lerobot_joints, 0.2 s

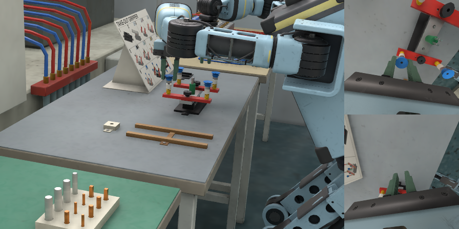R joints 129 62 -94 117 -84 91 -56, 451 -298 134, 0 1 -100, -94 -35 0, 18. L joints 122 6 -88 80 92 -93 -12, 519 -27 125, 0 0 -100, -100 -7 0, 29. Torso joints 371. Base. Camera 68 1643 581, 24 -92 -32, -96 -27 6
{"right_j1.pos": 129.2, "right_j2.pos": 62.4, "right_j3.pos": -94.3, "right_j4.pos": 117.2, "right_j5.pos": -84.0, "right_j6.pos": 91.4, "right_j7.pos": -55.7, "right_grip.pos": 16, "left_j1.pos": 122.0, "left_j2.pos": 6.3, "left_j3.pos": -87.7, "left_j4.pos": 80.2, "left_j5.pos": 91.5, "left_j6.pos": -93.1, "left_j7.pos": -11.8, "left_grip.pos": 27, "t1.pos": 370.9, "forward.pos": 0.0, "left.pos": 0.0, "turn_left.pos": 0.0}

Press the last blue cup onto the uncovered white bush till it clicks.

{"right_j1.pos": 129.2, "right_j2.pos": 62.4, "right_j3.pos": -94.3, "right_j4.pos": 117.2, "right_j5.pos": -84.0, "right_j6.pos": 91.4, "right_j7.pos": -55.8, "right_grip.pos": 16, "left_j1.pos": 121.8, "left_j2.pos": 6.4, "left_j3.pos": -87.7, "left_j4.pos": 80.2, "left_j5.pos": 91.5, "left_j6.pos": -93.0, "left_j7.pos": -11.9, "left_grip.pos": 16, "t1.pos": 370.9, "forward.pos": -0.2, "left.pos": 0.1, "turn_left.pos": 0.0}
